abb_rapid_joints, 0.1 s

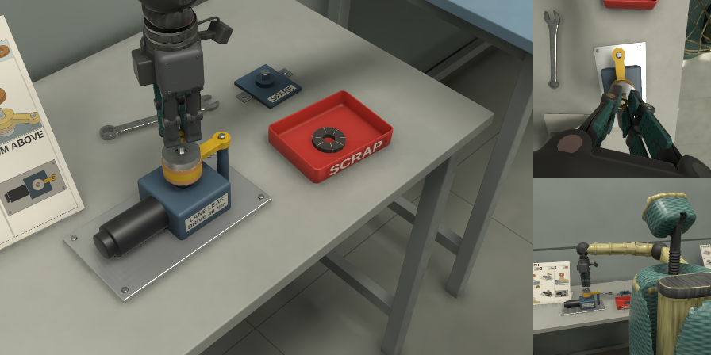R joints 103 -3 91 82 103 93 -164, 647 318 169, 0 0 -100, -94 34 0, 13. Torso joints 525. Camera 38 731 818, 51 -48 -71, -67 -74 2
MoveAbsJ [103.1,-3.2,91.4,81.9,102.8,92.7,-164.4], vmax, fine, tool0;
g_MoveTo 12.8;
Set_torso [525.0];

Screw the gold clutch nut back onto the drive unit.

MoveAbsJ [102.5,-3.0,91.3,82.2,102.5,92.1,-165.8], vmax, fine, tool0;
g_MoveTo 0.3;
